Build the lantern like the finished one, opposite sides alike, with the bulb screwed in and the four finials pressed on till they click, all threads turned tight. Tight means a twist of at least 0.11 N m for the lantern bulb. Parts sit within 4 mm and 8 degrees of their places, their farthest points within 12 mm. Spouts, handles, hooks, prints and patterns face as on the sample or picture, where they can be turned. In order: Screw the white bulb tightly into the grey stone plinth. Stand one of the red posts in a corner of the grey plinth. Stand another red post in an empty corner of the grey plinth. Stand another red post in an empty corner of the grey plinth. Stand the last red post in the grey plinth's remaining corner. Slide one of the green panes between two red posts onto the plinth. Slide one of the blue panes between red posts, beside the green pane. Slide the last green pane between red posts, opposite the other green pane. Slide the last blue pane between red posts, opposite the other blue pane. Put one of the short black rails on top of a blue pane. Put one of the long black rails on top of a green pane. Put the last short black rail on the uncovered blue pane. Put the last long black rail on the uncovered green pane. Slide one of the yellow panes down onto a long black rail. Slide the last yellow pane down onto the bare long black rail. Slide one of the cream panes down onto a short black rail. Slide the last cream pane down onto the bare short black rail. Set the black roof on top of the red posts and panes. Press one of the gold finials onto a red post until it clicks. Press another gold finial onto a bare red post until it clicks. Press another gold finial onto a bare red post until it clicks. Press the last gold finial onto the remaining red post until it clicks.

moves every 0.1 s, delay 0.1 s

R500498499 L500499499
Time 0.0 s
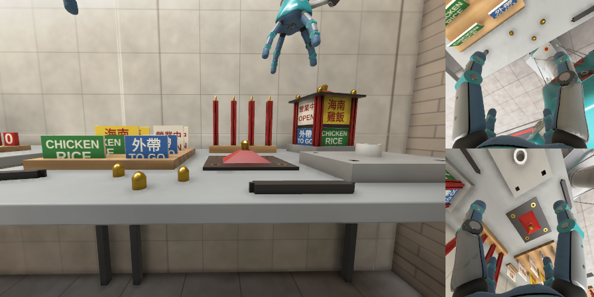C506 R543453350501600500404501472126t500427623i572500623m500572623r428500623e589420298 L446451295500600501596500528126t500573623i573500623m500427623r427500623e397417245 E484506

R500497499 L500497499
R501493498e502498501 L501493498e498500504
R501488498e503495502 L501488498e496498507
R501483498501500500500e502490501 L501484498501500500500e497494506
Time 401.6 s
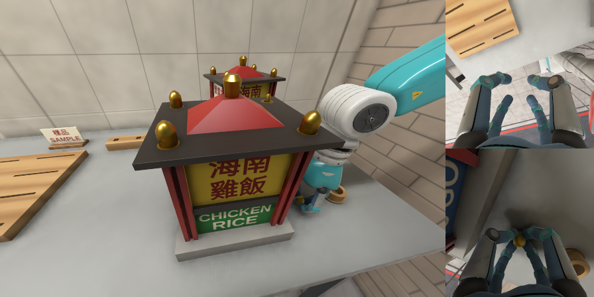C535 R544575302491599496599509494013t500487622i513500620m500513622r486500620e607479298 L393498261500600500582500557038t500526623i526500623m500474623r474500623e359446198 E492535

hold
R500491499
R500482499
R502469500e506478498
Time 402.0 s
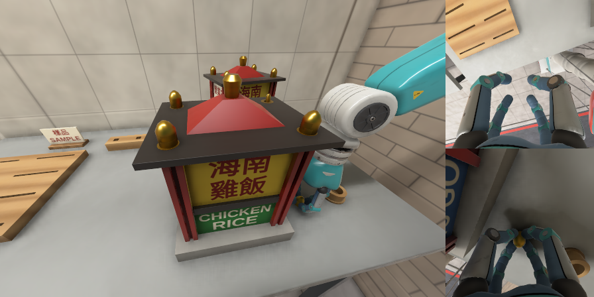C535 R544573302491599496599509494013t500487622i513500620m500513622r486500620e608476298 L393498261500600500582500557038t500526623i526500623m500474623r474500623e359446198 E492535

R504459501e509469496
R506452501
R507448500
R506447500
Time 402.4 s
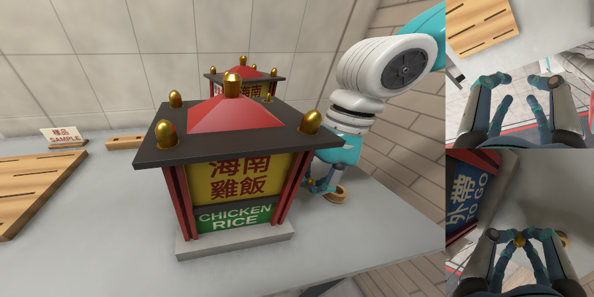C535 R546555303491599496599509494013t500487622i513500620m500513622r486500620e614462295 L393498261500600499582500557038t500526623i526500623m500474623r474500623e359446198 E492535

R504447502
R499448504499500500500
R493449506e498473494
R483452509500501499500e488475502
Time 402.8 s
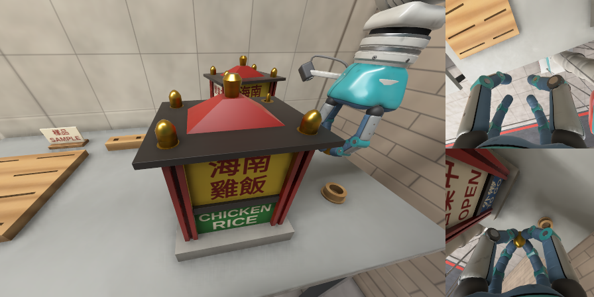C535 R547533304490599495599509493013t500487622i513500620m500513622r486500620e617450290 L393498261500600500582500557038t500526623i526500623m500474623r474500623e359446198 E492535

R475456512e479479508
R467464515500501498500
R462469517501502498500
R462474516501502498500
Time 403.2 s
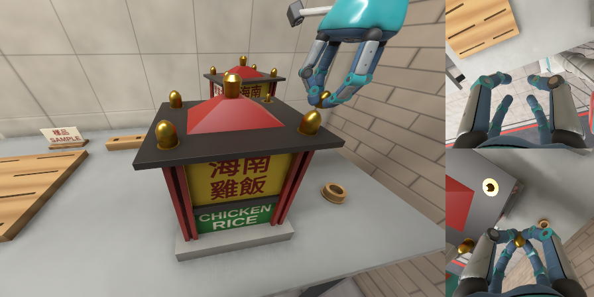C535 R535516310493600496599507492013t500487622i513500620m500513622r486500620e605443295 L393498261500600500582500557038t500526623i526500623m500474623r474500623e359446198 E492535

R465477514
R473484511
R482490507501500500500
R491495503
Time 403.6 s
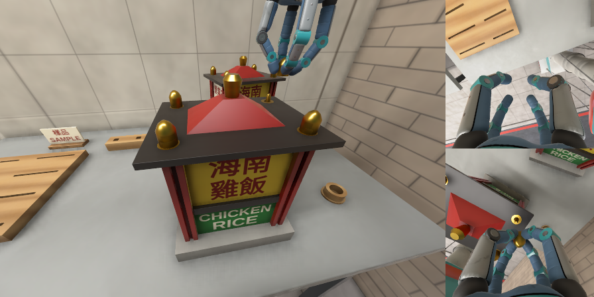C535 R522508316494600497599505491013t500487622i513500620m500513622r486500620e593441300 L393498261500600500582500557038t500526623i526500623m500474623r474500623e359446198 E492535

hold
hold
hold
hold
hold
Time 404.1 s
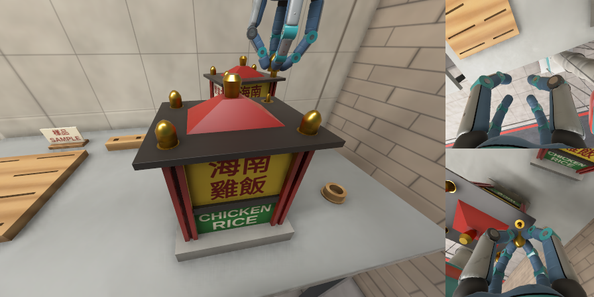C535 R520507316494600497599506491013t500487622i513500620m500513622r486500620e592440300 L393498261500600500582500557038t500526623i526500623m500474623r474500623e359446198 E492535

R501499499
hold
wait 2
R499505499
R499512498
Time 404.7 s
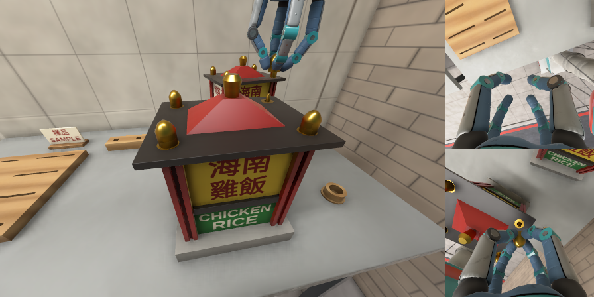C535 R520508316494600498599506490013t500487622i513500620m500513622r486500620e593441300 L393498261500600500582500557038t500526623i526500623m500474623r474500623e359446198 E492535

R499515498500499499500
R499514498
R499511498
R499508499
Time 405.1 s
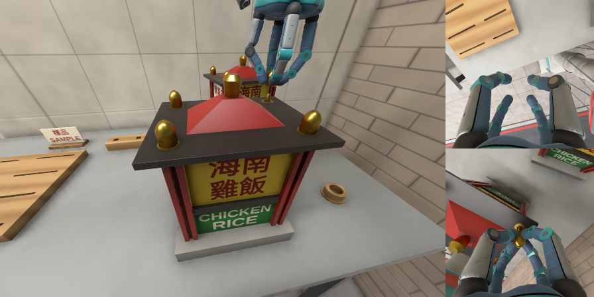C535 R520514316495600497600505491013t500487622i513500620m500513622r486500620e591443301 L393498261500600500582500557038t500526623i526500623m500474623r474500623e359446198 E492535

R500507500
R500506500
R501503499
hold
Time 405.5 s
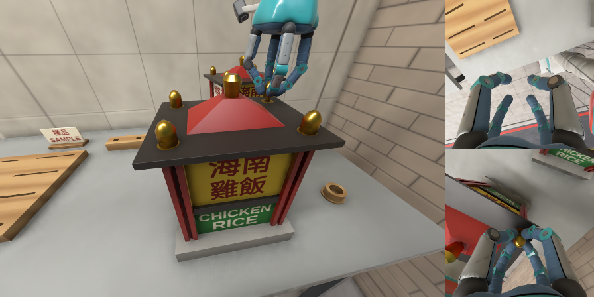C535 R520518316495600497600505491013t500487622i513500620m500513622r486500620e591445302 L393498261500600500582500557038t500526623i526500623m500474623r474500623e359446198 E492535

hold
hold
Rt500519487i478499485m501473481r520499487
Rt500524483i473499479m501468475r526499482
Ri472499479m501468474r526499481
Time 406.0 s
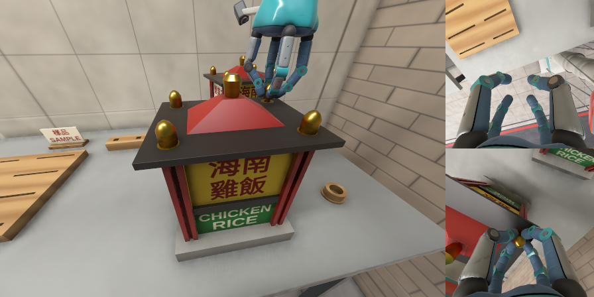C535 R520518316495600497600505491012t500488622i512500620m500513622r487500620e591445302 L393498261500600500582500557038t500526623i526500623m500474623r474500623e359446198 E492535

Ri473499479m501468474r526499481
Ri473499479m501468474
Ri473499479m501468474
hold
R500502500
R500505500
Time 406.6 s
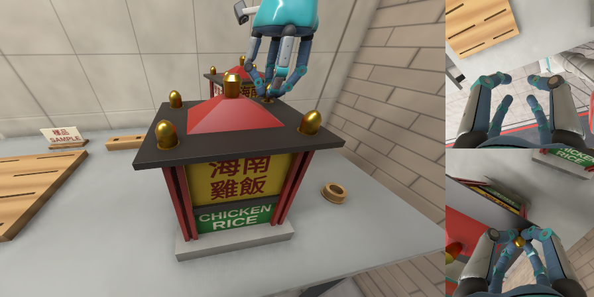C535 R520518316495600497600505491011t500488622i512500620m500512622r487500619e591446302 L393498261500600500582500557038t500526623i526500623m500474623r474500623e359446198 E492535

R500506499e497500501
R499506499
R500508499
R501511499
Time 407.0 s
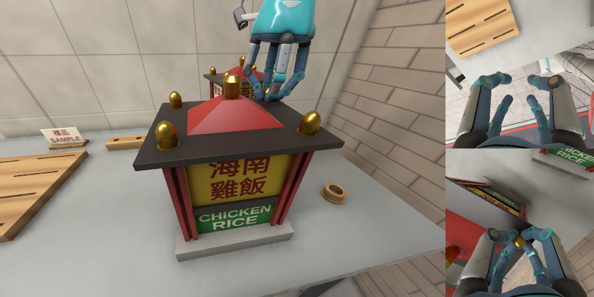C535 R519520316495600498599505491011t500488622i512500620m500512621r487500619e590446303 L393499261500600500582500557038t500526623i526500623m500474623r474500623e359446198 E492535

R501513499i473499480m501469475r525499482
R501515499i473500479r526500481
R501515499
hold
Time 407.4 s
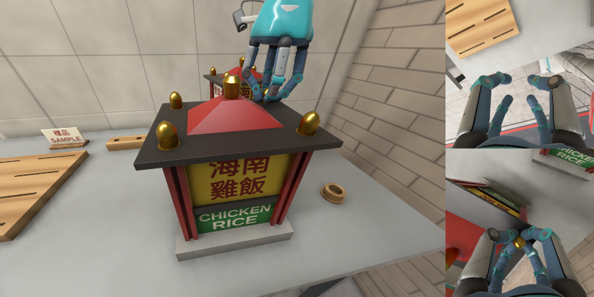C535 R519520317494600499599506491011t500488621i512500619m500512620r487500619e590446303 L393499261500600500582500557038t500526623i526500623m500474623r474500623e359446198 E492535

hold
R501510499
R501506498
R501502499
R501498499t500518488i478500485m500475483r521500487
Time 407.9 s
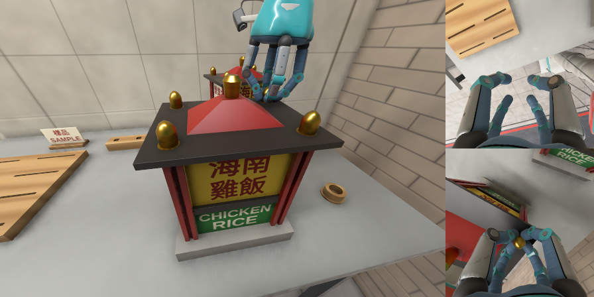C535 R519520316495600498599505491011t500488621i512500619m500512621r487500619e590446302 L393499261500600500582500557038t500526623i526500623m500474623r474500623e359446198 E492535

R501498499t500506497i492500496m500490496r508500497
Rt500499500i501500500m500500499r499500500
Rt500498500i502500500m500502500r499500500
R500499499t500497499i502500499m500503499r498500499
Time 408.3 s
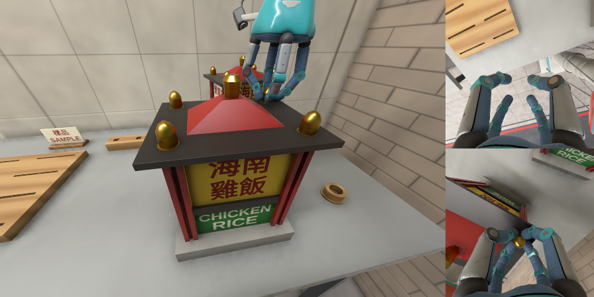C535 R520520316495600497600505491016t500486622i514500620m500515621r485500620e591446302 L393499261500600500582500557038t500526623i526500623m500474623r474500623e359446198 E492535

Rt500497500i503500500m500503500r497500500
Rt500490501i510500502m500509501r489500502
Ri511500503m500509502r488500503
Rt500493501i508500503r492500503
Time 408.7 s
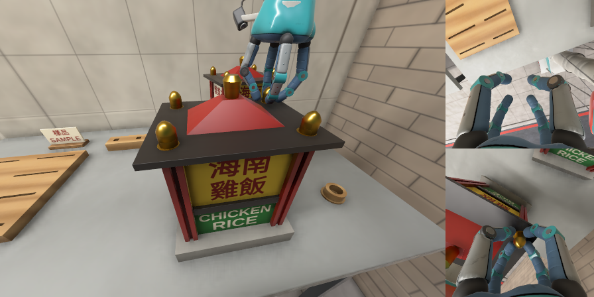C535 R520520316495600497600505491030t500478623i521500621m500520622r477500621e590446302 L393499261500600500582500557038t500526623i526500623m500474623r474500623e359446198 E492535

Rm500507502r497500502
Rt500498500i503500501m500507502
hold
Rt500499500i503500501m500506502
Rm500506502
Ri502500501
R501499499m500506501
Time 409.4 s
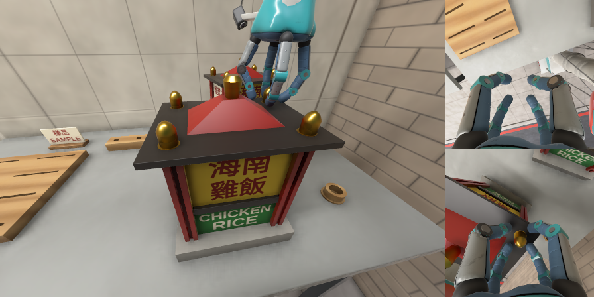C535 R520519316495600498600505491038t500474623i526500623m500525623r474500623e590446302 L393499261500600500582500557038t500526623i526500623m500474623r474500623e359446198 E492535

R501492499i502500500
R500483499i502500500m500506501r499500500
R496471494500499500500i500500499m500501500
R492465488500497500500m500497500
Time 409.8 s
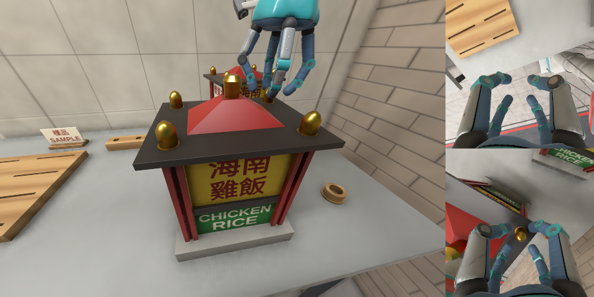C535 R519513315495600497600505492044t500474623i528500623m500531624r474500623e591442301 L393499261500600499582500557038t500526623i526500623m500474623r474500623e359446198 E492535

R487468483501491500500i499500500
R483475478501485500500
R478480472501482499500
R474481467501482499500e475485499
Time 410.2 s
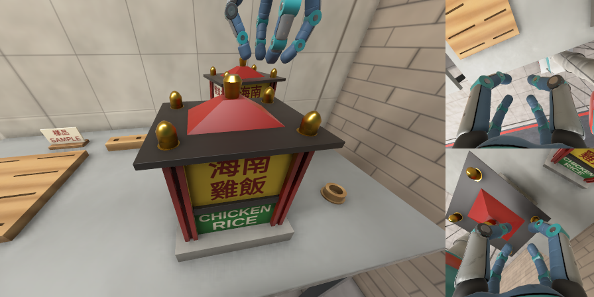C535 R512501306496600498599504511040t500474623i527500623m500527624r473500623e585437300 L393499261500600500582500557038t500526623i526500623m500474623r474500623e359446198 E492535

R474484465501482499500
R476487467501482500500
R478489470501482500500
R478490472501482499500
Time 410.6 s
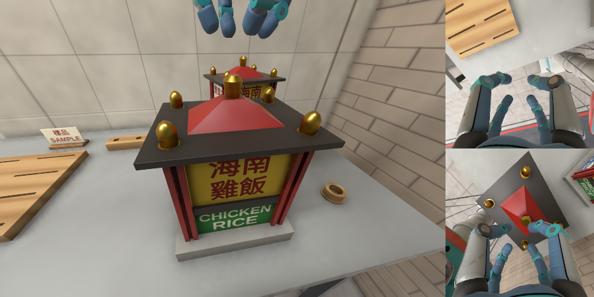C535 R501496292497600499593503537040t500474623i527500623m500527624r473500623e574432300 L393499261500600500582500557038t500526623i526500623m500474623r474500623e359446198 E492535

R477491471500482499500
R476491469500482499500
R477491470501482500500
R479491472501482500500
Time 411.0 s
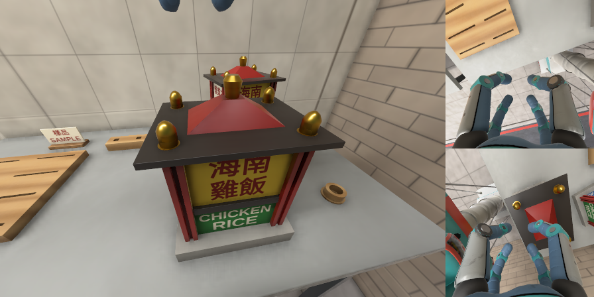C535 R491492279499600499579501561040t500474623i527500623m500527624r473500623e561430298 L393499261500600500582500557038t500526623i526500623m500474623r474500623e359446198 E492535

R482493475500482499500
R484494478500482499500
R484494480501485500500
R484494479501489500500
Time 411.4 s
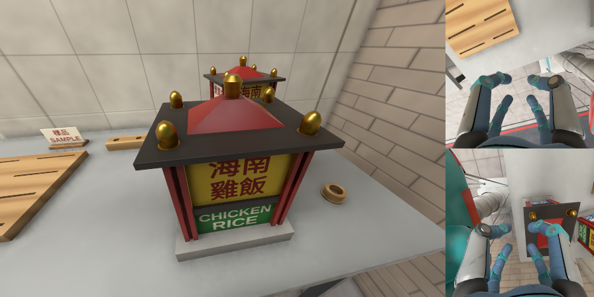C535 R484490270500600500561500579040t500474623i527500623m500527624r473500623e551429296 L393499261500600500582500557038t500526623i526500623m500474623r474500623e359446198 E492535

R485495481500494500500e481495491
R488496484e485495491
R494498491
hold
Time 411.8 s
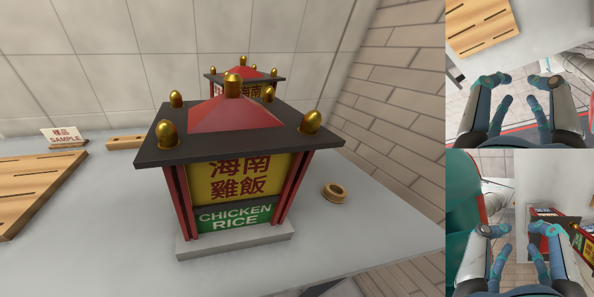C535 R479488263500600500557500582040t500474623i527500623m500527624r473500623e544427293 L393498261500600500582500557038t500526623i526500623m500474623r474500623e359446198 E492535

hold
hold
hold
hold
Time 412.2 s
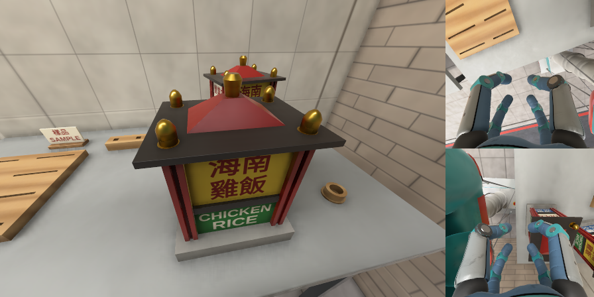C535 R479488263500600500557500582040t500474623i527500623m500527624r473500623e545427293 L393498261500600500582500557038t500526623i526500623m500474623r474500623e359446198 E492535

hold
hold
hold
hold
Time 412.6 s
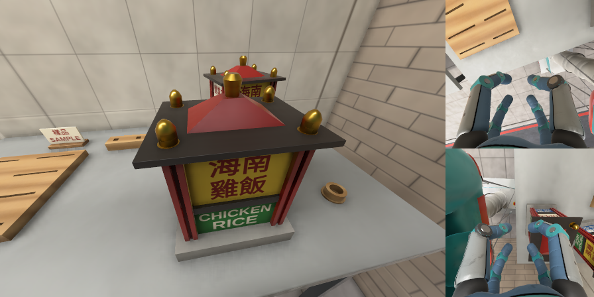C535 R479488263500600500557500582040t500474623i527500623m500527624r473500623e545427293 L393498261500600500582500557038t500526623i526500623m500474623r474500623e359446198 E492535

done
